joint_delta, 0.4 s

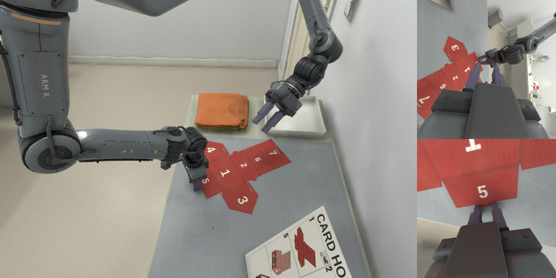R joints -10 25 -67 89 -1 -64 10, 97 -88 14, -2 -4 -100, 86 -50 0, 27. L joints 20 51 -64 103 -50 14 60, 239 80 233, -27 -81 -52, -72 -19 67, 30. Torso joints 653. Base. Camera 452 -460 781, -41 54 -73, 82 57 -4

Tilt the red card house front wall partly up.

R501497500499499492500514 B500500500
